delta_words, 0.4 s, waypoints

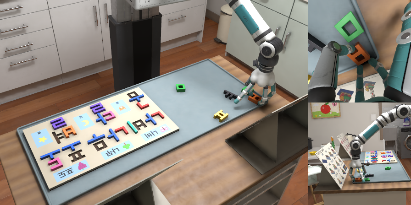R 471 868 1073, 1 100 0, 66 -1 -75, 47, tips 0 -31 147, 113 -37 129, 19 25 147, -18 27 147, -109 -36 133. Base. Camera 1698, 1 65 76, 100 -1 0

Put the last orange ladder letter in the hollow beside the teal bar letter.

R left 3 down 3 away 5 tipaway 0 close 1t500500500i500500500m499500499r499498500l496499496 B500500500
